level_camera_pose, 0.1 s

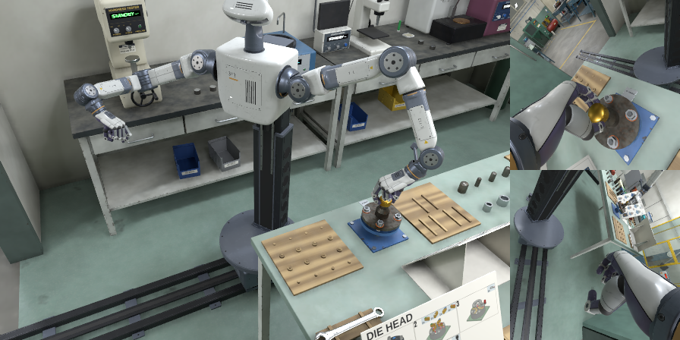R -569 913 1362, -5 97 -25, 98 0 -18, 22, tips 16 21 107, 17 72 108, 7 44 74, -10 40 66, -22 39 60. L 452 944 1044, 0 100 0, 100 0 -2, 34, tips 14 -22 124, 23 -71 125, 6 -71 125, -10 -43 56, -22 -42 51. Base. Camera 1906, 0 61 79, 100 1 0
R358728591495597475598500482022t500500500i500500500m500500500r500500500l500500500 L613736511500600500600500498034t500500500i500500500m500500500r500500500l500500500 B500500500

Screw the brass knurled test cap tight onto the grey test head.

Rt500500501i500501500 L613736511500600500600500499021t500501500i501499500m499499500
